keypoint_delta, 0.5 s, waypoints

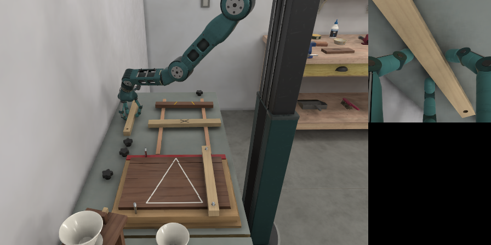R -289 715 1267, 0 100 0, 51 0 -86, 54, tips 0 -36 153, 30 18 152, -30 17 152. Base. Camera 739, 0 52 86, 100 1 0

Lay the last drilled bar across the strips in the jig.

R500501500514501476485501525t500510499i491495499m510494499 B500500499
